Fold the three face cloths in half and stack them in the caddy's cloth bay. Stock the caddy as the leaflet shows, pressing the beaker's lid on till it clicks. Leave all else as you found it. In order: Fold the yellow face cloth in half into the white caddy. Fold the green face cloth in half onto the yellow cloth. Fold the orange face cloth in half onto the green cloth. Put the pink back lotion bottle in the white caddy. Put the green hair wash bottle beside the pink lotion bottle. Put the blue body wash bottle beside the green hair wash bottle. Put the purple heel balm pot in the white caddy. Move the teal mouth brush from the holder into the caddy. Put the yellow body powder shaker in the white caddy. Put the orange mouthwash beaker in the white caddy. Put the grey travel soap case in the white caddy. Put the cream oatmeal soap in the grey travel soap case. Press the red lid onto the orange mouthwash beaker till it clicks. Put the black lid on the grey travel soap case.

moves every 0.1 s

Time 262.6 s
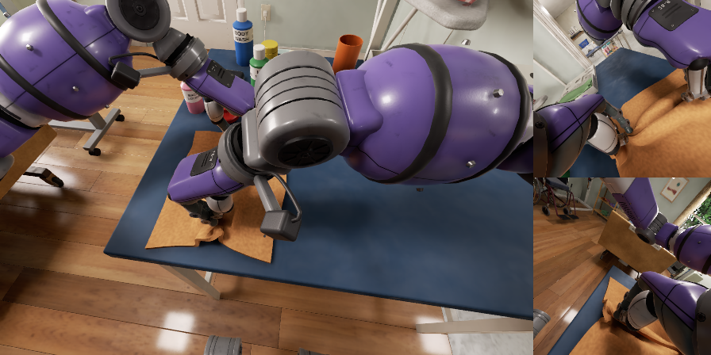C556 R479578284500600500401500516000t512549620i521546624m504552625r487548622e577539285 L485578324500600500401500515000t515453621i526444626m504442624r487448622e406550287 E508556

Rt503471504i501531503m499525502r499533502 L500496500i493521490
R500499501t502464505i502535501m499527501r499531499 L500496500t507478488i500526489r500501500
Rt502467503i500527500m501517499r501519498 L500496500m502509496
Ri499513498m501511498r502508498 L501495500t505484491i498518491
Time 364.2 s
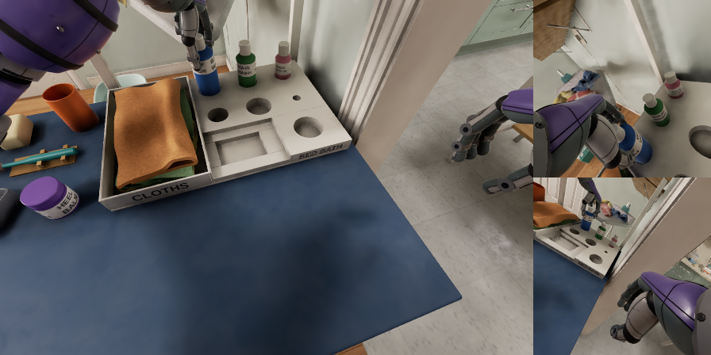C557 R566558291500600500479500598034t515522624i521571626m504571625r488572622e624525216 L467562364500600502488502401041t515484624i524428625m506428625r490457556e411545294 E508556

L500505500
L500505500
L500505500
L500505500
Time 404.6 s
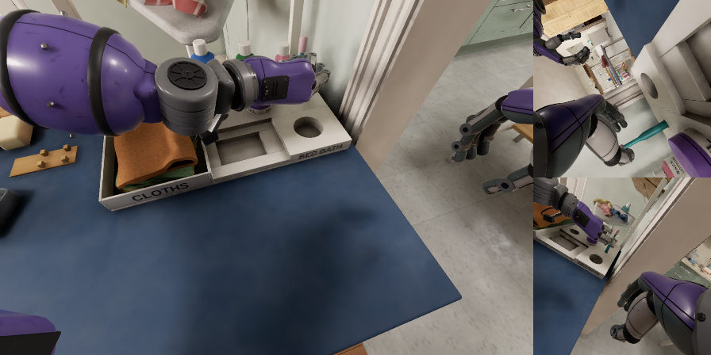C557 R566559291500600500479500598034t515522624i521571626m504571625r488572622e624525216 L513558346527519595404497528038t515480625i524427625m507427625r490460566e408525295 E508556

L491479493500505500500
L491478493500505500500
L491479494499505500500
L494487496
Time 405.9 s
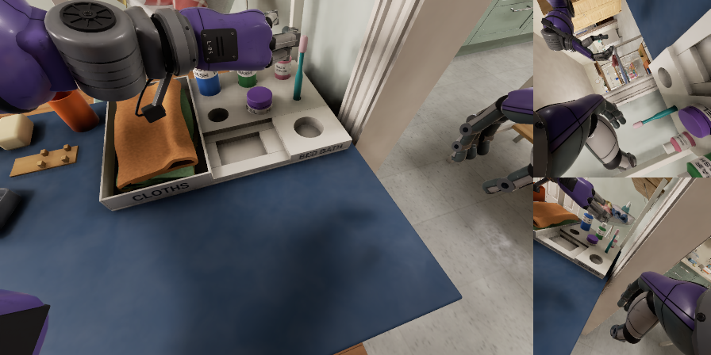C557 R566559291500600500479500598034t515522624i521571626m504571625r488572622e624525216 L496544343529522593404506528058t515490625i524417625m507417625r490460566e393517282 E508556

L462484500494494493500
L462486500493494492500
L464490498493491492500
L467494496492488492500
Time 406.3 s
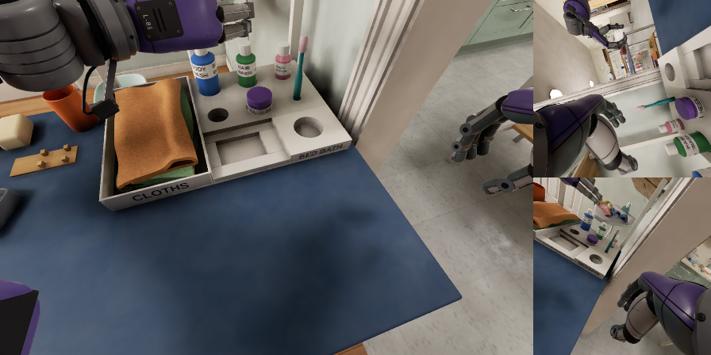C557 R566559291500600500479500598034t515522624i521571626m504571625r488572622e624525216 L481539343521529593403519516062t515492625i524415625m507415625r490460566e383517268 E508556

L468497495492486492500
L468499495491485491500
L468501495491486491500
L469501494492486492500
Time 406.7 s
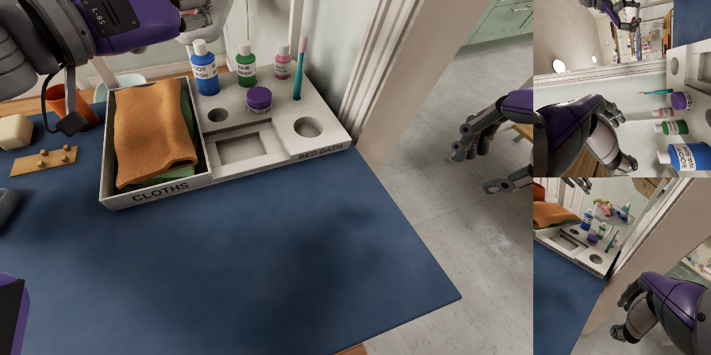C557 R566559291500600500479500598034t515522624i521571626m504571625r488572622e624525216 L467539341507539592406532494062t515492625i524415625m507415625r490460566e377520257 E508556

L470500494492486492500
L469500495491486491500
L468501495491486491500
L468500495492486492500
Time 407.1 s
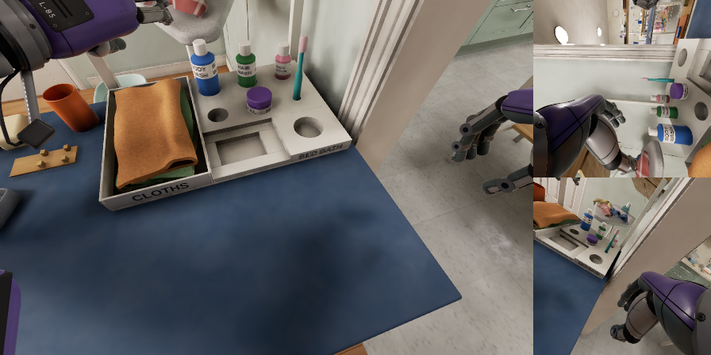C557 R566559291500600500479500598034t515522624i521571626m504571625r488572622e624525216 L453539338495550586414542471062t515492625i524415625m507415625r490460566e374526247 E508556

L469500495492486492500
L468500495492486492500e497509481
L469500495492486492500
L468501495491486491500
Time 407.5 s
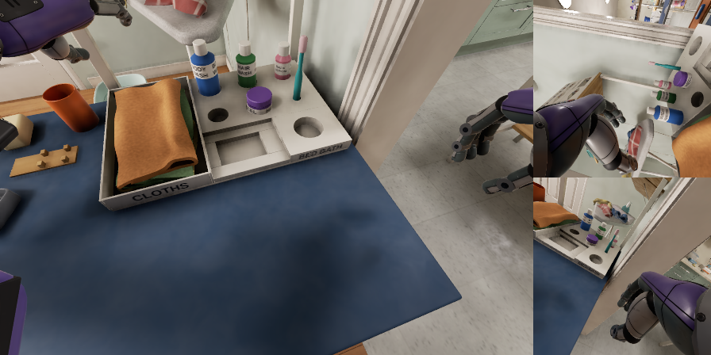C557 R566559291500600500479500598034t515522624i521571626m504571625r488572622e624525216 L440540336485561578427546450062t515492625i524415625m507415625r490460566e373530239 E508556

L468500495491486491500
L468501495491486492500
L468502495492485492500
L467503495492485491500
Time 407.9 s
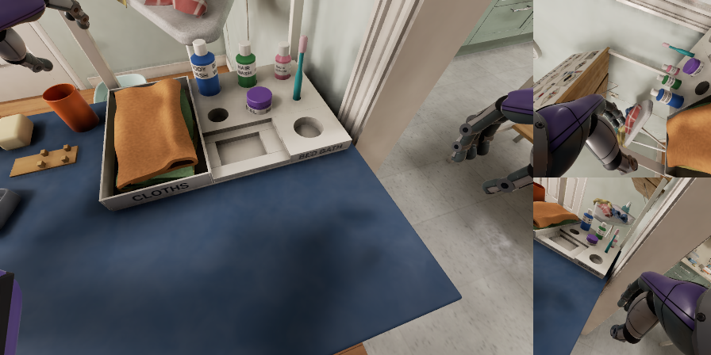C557 R566559291500600500479500598034t515522624i521571626m504571625r488572622e624525216 L426541333478572566445547431062t515492625i524415625m507415625r490460566e373534232 E508556

L467504495492486491500
L467504495491486492500
L468505495491486492500
L469505495492486492500e500500492
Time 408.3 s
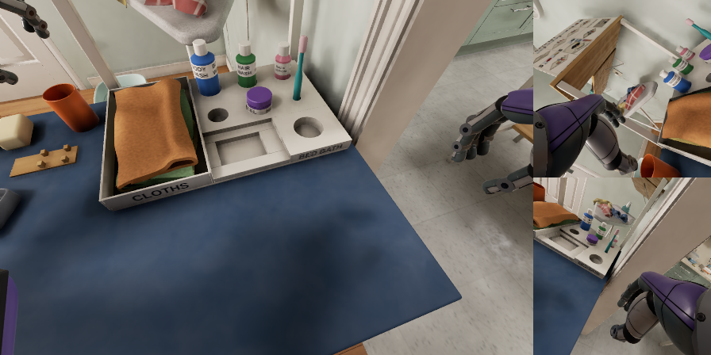C557 R566559291500600500479500598034t515522624i521571626m504571625r488572622e624525216 L413543330477582552466543416062t515492625i524415625m507415625r490460566e373537228 E508556

L468505495492486491500
L467505495491486491500
L466505495491486492500
L467505495491486492500
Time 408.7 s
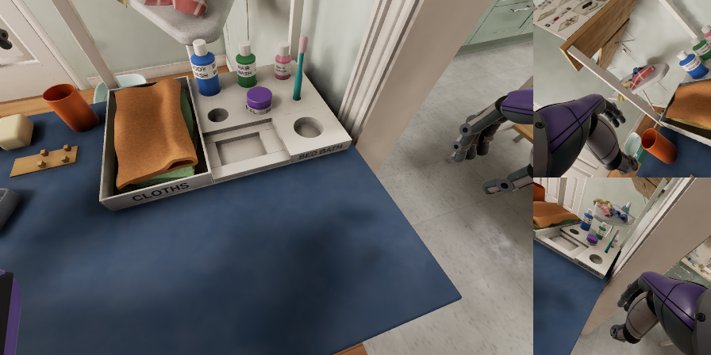C557 R566559291500600500479500598034t515522624i521571626m504571625r488572622e624525216 L399546328478591536489535407062t515492625i524415625m507415625r490460566e373537226 E508556

L467505495492486492500
L467504495492486492500
L467505495491486492500
L467506496491486492500
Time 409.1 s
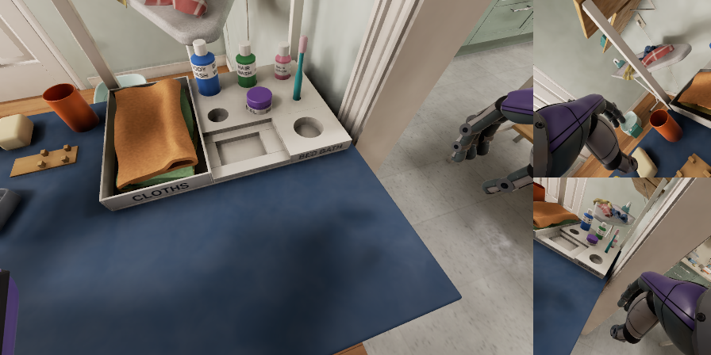C557 R566559291500600500479500598034t515522624i521571626m504571625r488572622e624525216 L385548325484597521512523403062t515492625i524415625m507415625r490460566e373537226 E508556

L467507496492486492500
L466510496492486492500
L465514496492487492500
L464518496493488493500
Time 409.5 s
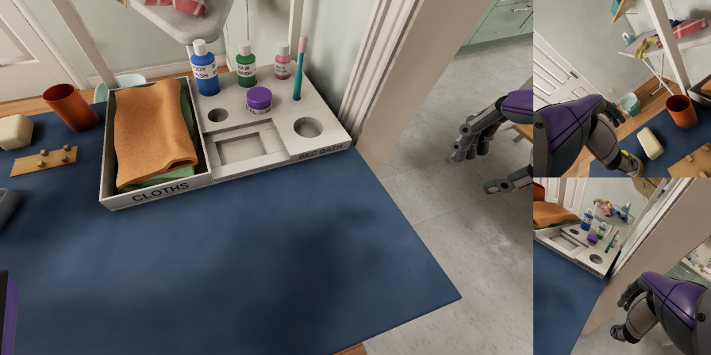C557 R566559291500600500479500598034t515522624i521571626m504571625r488572622e624525216 L371553323494600507532509406062t515492625i524415625m507415625r490460566e373536228 E508556

L467521497493489494500e499494500
L470524498494489494500e499494501
L478525499496493496500
L485524499
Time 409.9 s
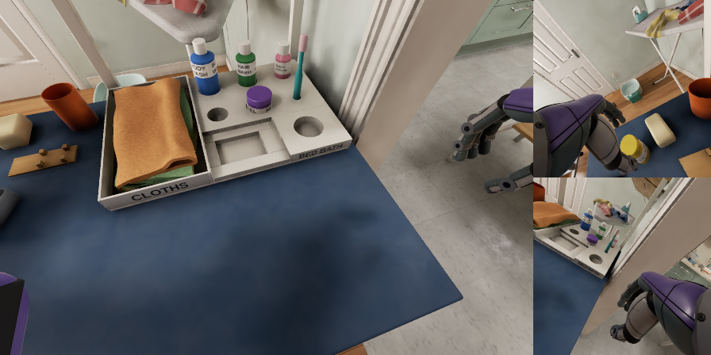C556 R567558292500600500478500598034t515522624i521571626m504571625r488572622e626525216 L362563322501600500544499410062t515492625i524415625m507415625r490460566e374535228 E508556

L492524499
L496522499
L499520500
L500519500
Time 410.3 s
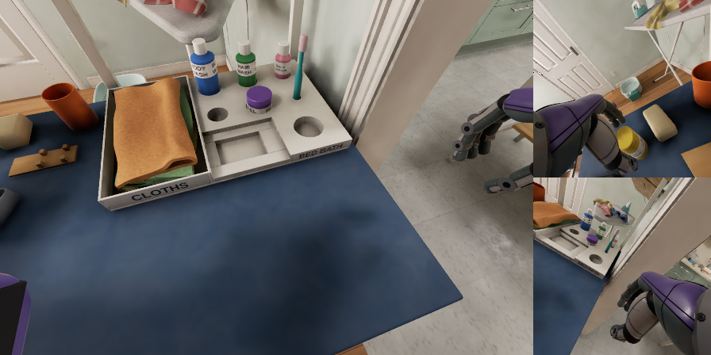C556 R567558292500600500478500598034t515522624i521571626m504571625r488572622e626525216 L360572321500600500544500410062t515492625i524415625m507415625r490460566e375536226 E508556

L500512500
hold
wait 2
Lt500496500i500505500m500505500
hold
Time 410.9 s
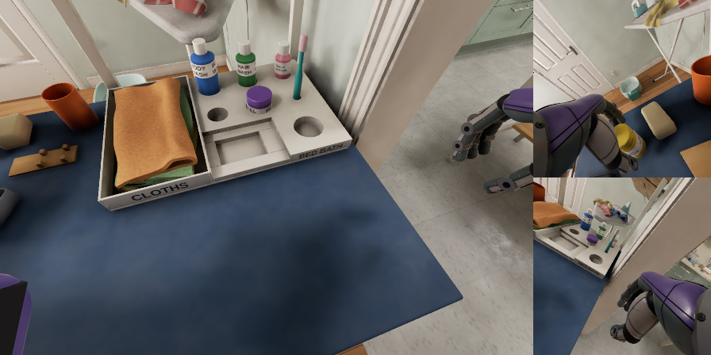C556 R567558292500600500478500598034t515522624i521571626m504571625r488572622e626525216 L360574321500600500544500410061t515492625i524416625m507416625r490460566e375537225 E508556

Lt500496500i500505500m500505500
Lt500497500i500505500m500505500
Lt500496500i500505500m500505500
Li500505500m500505500
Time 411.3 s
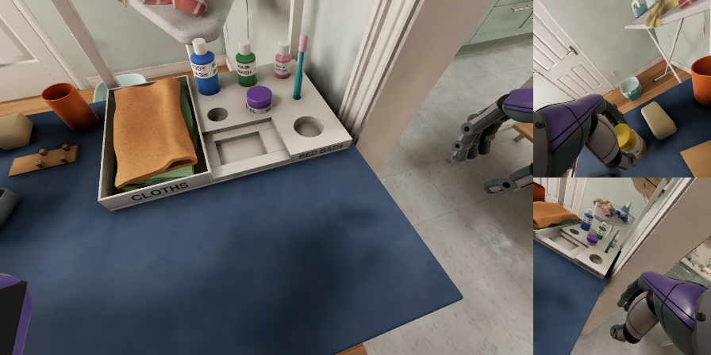C556 R567558292500600500478500598034t515522624i521571626m504571625r488572622e626525216 L360574321500600500544500410049t515487625i524423625m507423625r490460566e375537225 E508556

Lt500496500i500505500m500505500
Lt500496500i500505500m500505500
Lt500495500i500505500m500505500
Lt500495500i500505500m500505500
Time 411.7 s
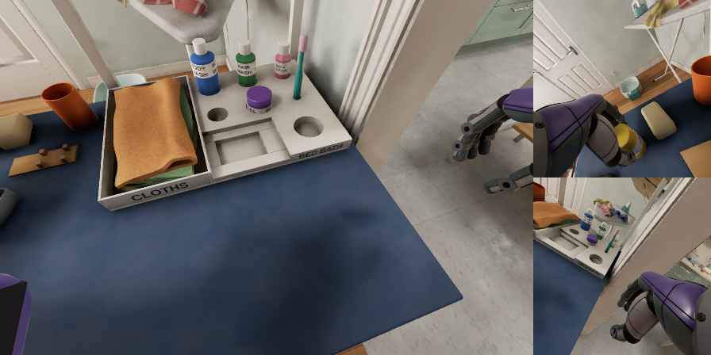C556 R567558292500600500478500598034t515522624i521571626m504571625r488572622e626525216 L360574321500600500544500410038t515482625i524429625m506429625r490460566e375537225 E508556

Lt500495500i500505500m500505500
Lt500498499i500501500m500501500
Lt500490498i499504499m500503499r500500499
Lt501481496i499507498m499507497r500500497
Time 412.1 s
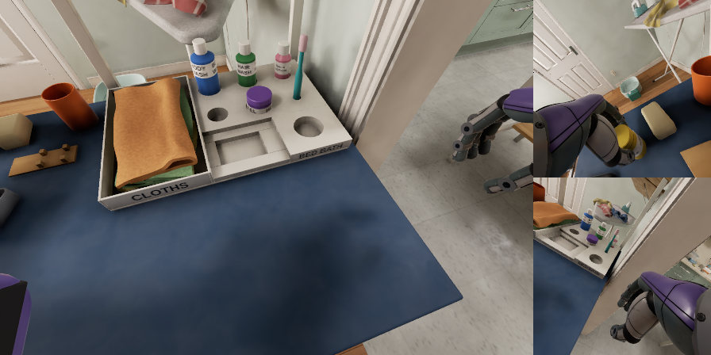C556 R567558292500600500478500598034t515522624i521571626m504571625r488572622e626525216 L360574321500600500544500410035t515481624i524431626m507431626r490460565e375537225 E508556

Lt502477494i499511497m499510496
Lr500500497
Lt502478494i498512497m500511496r500500497
Lt502478495i498512497
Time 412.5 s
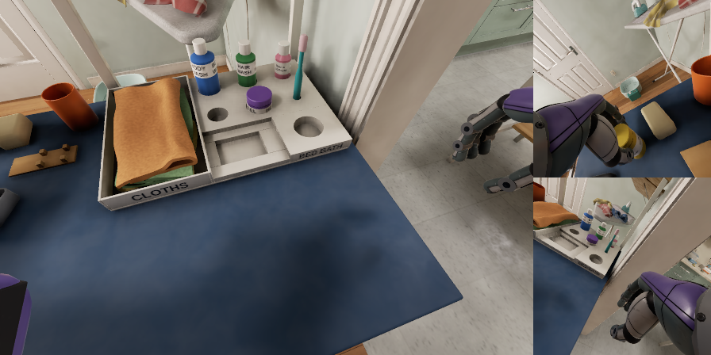C556 R567558292500600500478500598034t515522624i521571626m504571625r488572622e626525216 L360574321500600500544500410032t515479624i524431625m506431625r490460562e375537225 E508556

Lr500500497
hold
Lr500499497
L500494500
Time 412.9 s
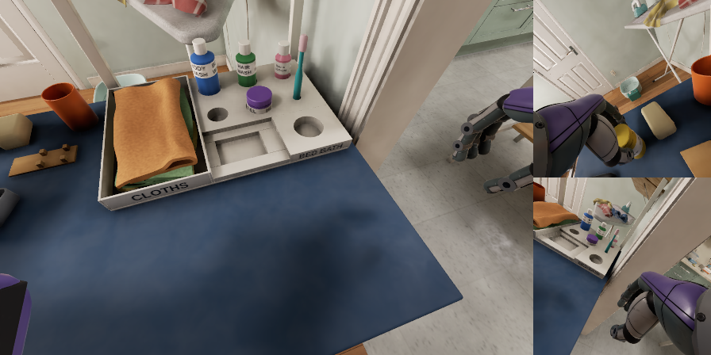C556 R567558292500600500478500598034t515522624i521571626m504571625r488572622e626525216 L360574321500600500544500410033t515479624i524431625m506432625r490459558e375537225 E508556

L500485500
L501478500r500499499
L503475500
L506474499500501500500
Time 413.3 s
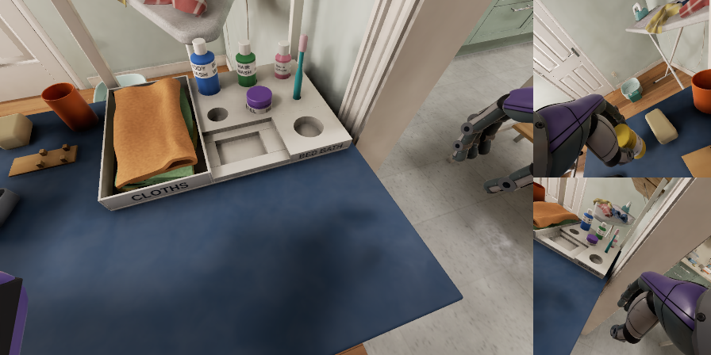C556 R567558292500600500478500598034t515522624i521571626m504571625r488572622e626525216 L361565321500600500544500410033t515479624i524431625m506432625r490458556e375536226 E508556

L509473498500504500500r500499499
L515473497500505500500
L521476498500506500500
L528481500500508500500
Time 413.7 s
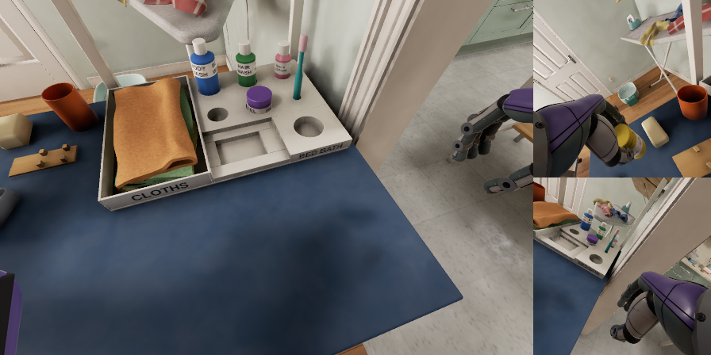C556 R567558292500600500478500598034t515522624i521571626m504571625r488572622e626525216 L368554320500600501537500407033t515479624i524431625m506432625r490457556e374535228 E508556

L536486502500511500500
L542493503499512500500
L548497504499513500500e499491506
L551499506500514500500e500491510
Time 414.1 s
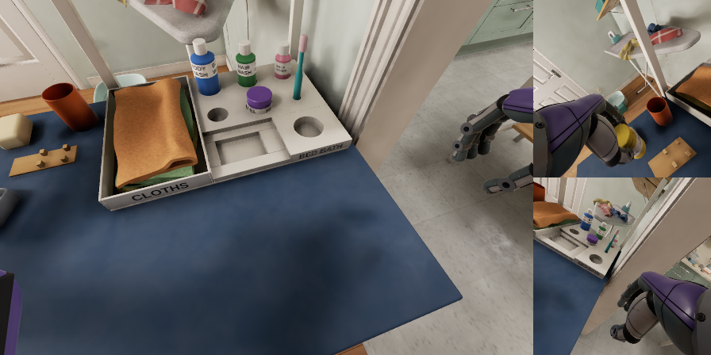C556 R567559292500600500478500598034t515522624i521571626m504571625r488572622e626525216 L386552322499600500520500402033t515479624i524431625m506432625r490457556e374534231 E508556

L551499506500514499500e500491513
L551498506500514499500
L552499505500513499500
L551499506500513500500
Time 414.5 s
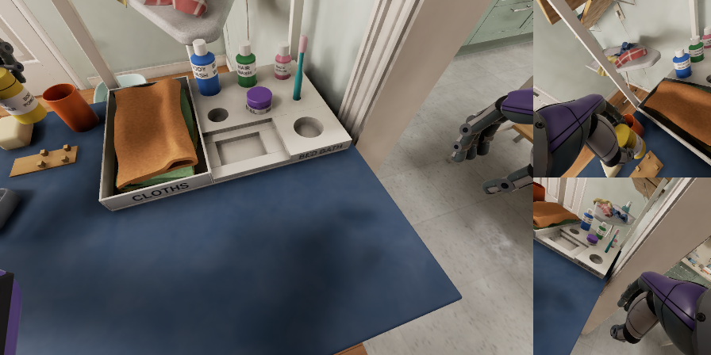C557 R566559291500600500479500598034t515522624i521571626m504571625r488572622e624525216 L406551324500600500501500400033t515479624i524431625m506432625r490457556e373530237 E508556

L549500506500514500500
L548500507500513499500
L546501508500512499500
L543502509500511499500
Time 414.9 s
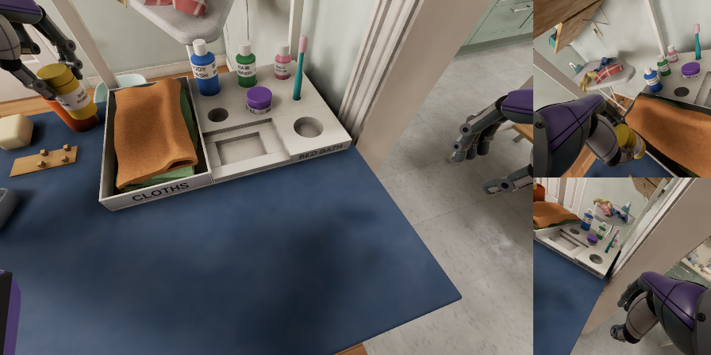C557 R566559291500600500479500598034t515522624i521571626m504571625r488572622e624525216 L426551327500600500482500402033t515479624i524431625m506432625r490457556e374524247 E508556

L543502511500511500500
L542502511500511500500
L543502511500511499500
L542503510500510499500e513488529
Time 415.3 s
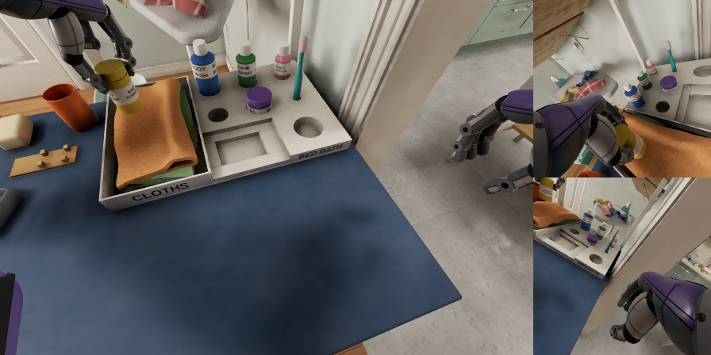C557 R566559291500600500479500598034t515522624i521571626m504571625r488572622e624525216 L443552332500600499467499406033t515479624i524431625m506432625r490457556e378516258 E508556

L542502510501510500500
L541503511501511500500
L540504512500511499500
L536506512500509499500
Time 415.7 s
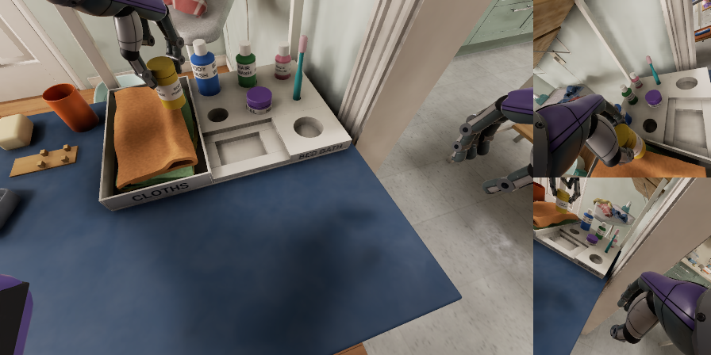C557 R566559291500600500479500598034t515522624i521571626m504571625r488572622e624525216 L460554336500600499453499412033t515479624i524431625m506432625r490457556e386511271 E508556

L533509512501506498500
L528511512501504498500
L523512511501503498500e513503517
L517512509501503498500
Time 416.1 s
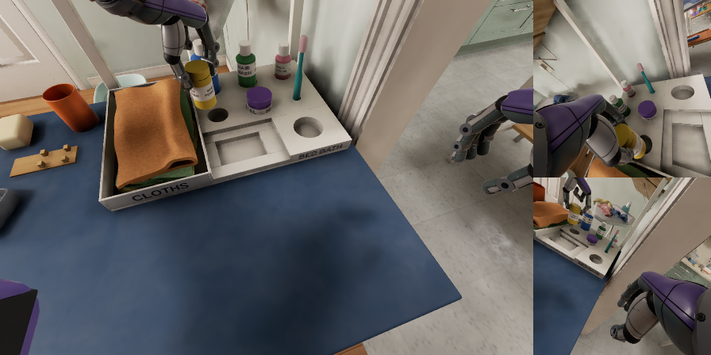C557 R566559291500600500479500598034t515522624i521571626m504571625r488572622e624525216 L472559341502600500448501415033t515479624i524431625m506432625r490457556e393510280 E508556

L512511506
L507510504
L504509502
L501509501
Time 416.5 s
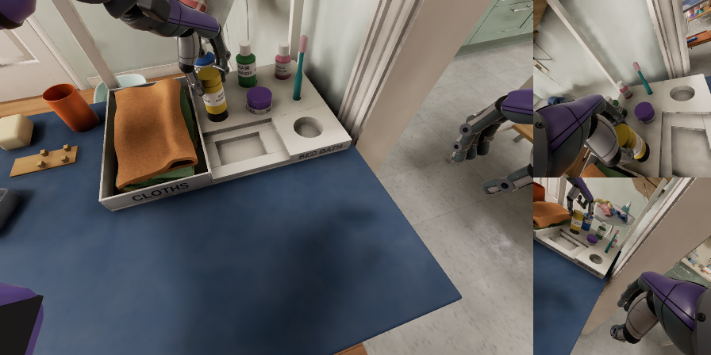C557 R566559291500600500479500598034t515522624i521571626m504571625r488572622e624525216 L475563343503600501447502415033t515479624i524431625m506432625r490457556e395511283 E508556

L500509500
L500507500
hold
L500500500
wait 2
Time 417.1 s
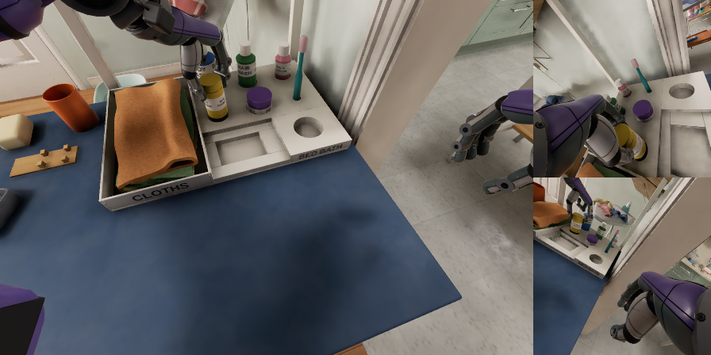C557 R566559291500600500479500598034t515522624i521571626m504571625r488572622e624525216 L475565343503600501447502415033t515479624i524431625m506432625r490457556e395512283 E508556

L500500500
L500502501
L499504501
L499505500
L500506500
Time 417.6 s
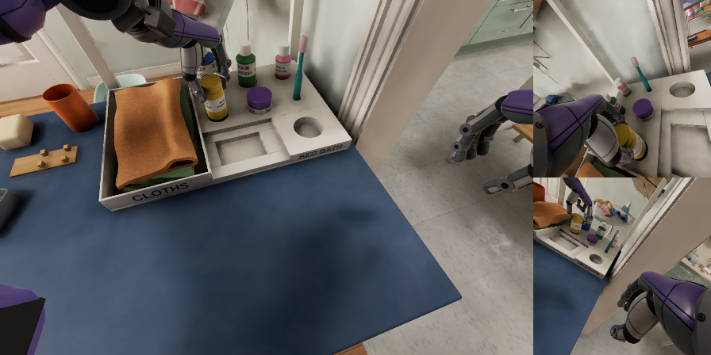C557 R566559291500600500479500598034t515522624i521571626m504571625r488572622e624525216 L474566343503600501447502415033t515479624i524431625m506432625r490457556e395513283 E508556

L501506500
L500506500
L500506500
L500506500
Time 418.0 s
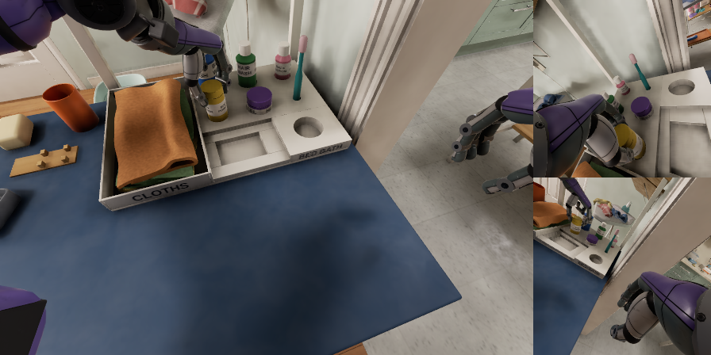C557 R566559291500600500479500598034t515522624i521571626m504571625r488572622e624525216 L474569343503600501447502415033t515479624i524431625m506432625r490457556e395513284 E508556

L500506500
L500506500
L500506500
L500506500
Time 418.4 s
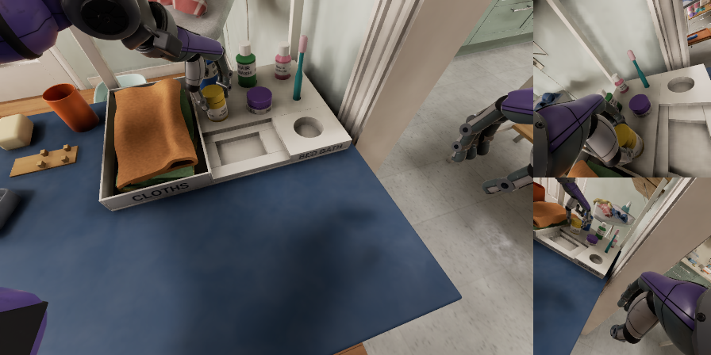C557 R566559291500600500479500598034t515522624i521571626m504571625r488572622e624525216 L475571343503600501447502415033t515479624i524431625m506432625r490457556e395514284 E508556

L500506500
L500505499
L500500500
hold
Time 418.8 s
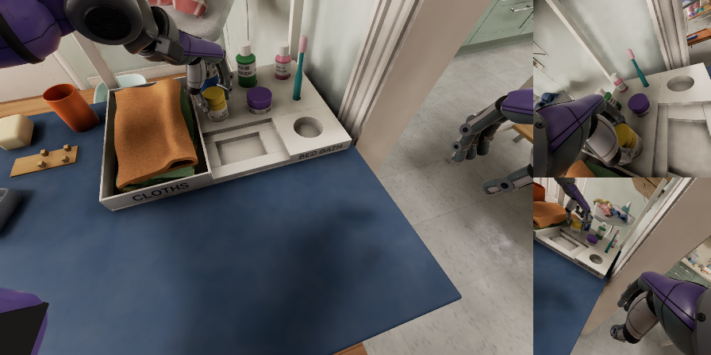C557 R566559291500600500479500598034t515522624i521571626m504571625r488572622e624525216 L475572343503600501447502415033t515479624i524431625m506432625r490457556e396514284 E508556

hold
hold
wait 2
Lt501483497i499509498m500508498
L499500499t500494499i500503499m500503499
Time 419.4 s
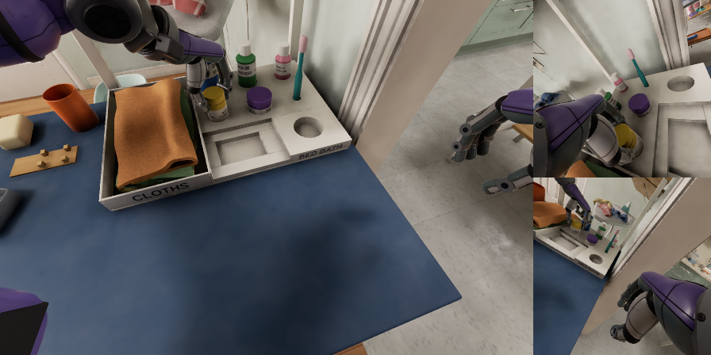C557 R566559291500600500479500598034t515522624i521571626m504571625r488572622e624525216 L475572343503600501447502415033t515479624i524431625m506432625r490457556e396514284 E508556

Lt500501500i500499500m500499500
Lt500501500m500499500
Lt500501500i500498500m500498500
Lt500502500i500498500m500498500
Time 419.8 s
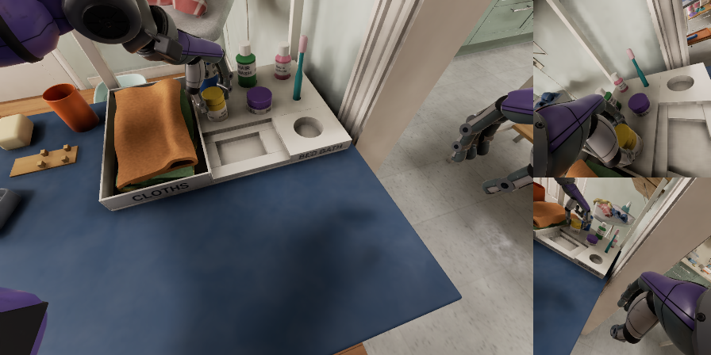C557 R566559291500600500479500598034t515522624i521571626m504571625r488572622e624525216 L474572343503600501447502415037t515481625i524429625m506430625r490457556e395514284 E508556

Lt500505500i500493500m500493500r500501502
Lt500509500i500490500m500489500r500501505
Lt500506500m500491500r500501505
Lr500501506
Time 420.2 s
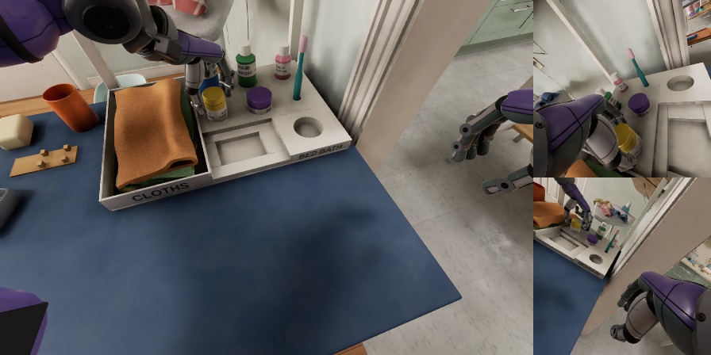C557 R566559291500600500479500598034t515522624i521571626m504571625r488572622e624525216 L474572343503600501447502415054t515488625i524420625m506419625r490458560e395514284 E508556

Lr500501505
Lr500501504
L500499500
L500492500r500500501
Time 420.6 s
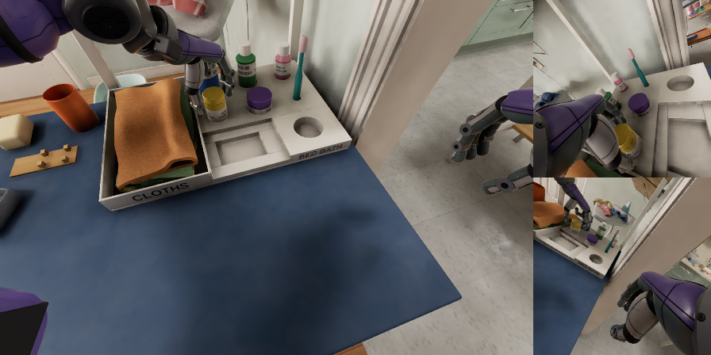C557 R566559291500600500479500598034t515522624i521571626m504571625r488572622e624525216 L474572343503600501447502415056t515489625i524418625m506418625r490460565e395514284 E508556

L500484500r500500501
L500479500
L499478499
L497479497500499501500
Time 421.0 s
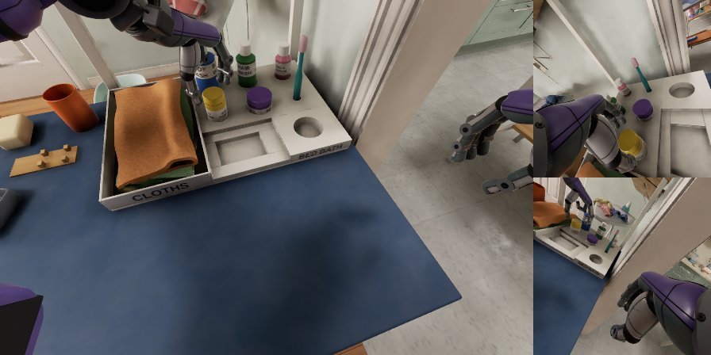C557 R566559291500600500479500598034t515522624i521571626m504571625r488572622e624525216 L474564342503600501447502415056t515489625i524418625m506418625r490460566e395511283 E508556

L496480495500498502500
L495480494499497502500
L495482494499497502500
L496488495
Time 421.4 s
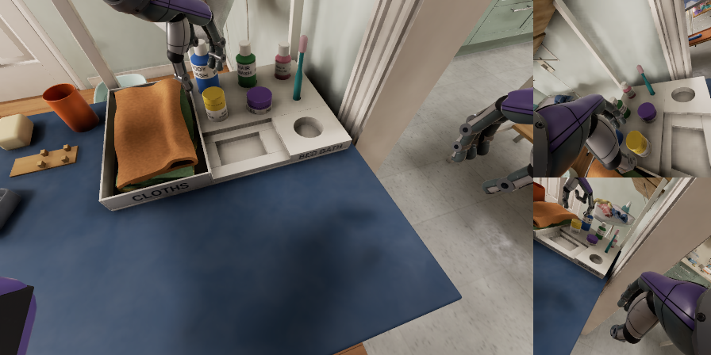C557 R566559291500600500479500598034t515522624i521571626m504571625r488572622e624525216 L472556340500600500450501413056t515489625i524418625m506418625r490460566e394507281 E508556

hold
hold
hold
L485499498500496500500t500505500i500494500m500494500
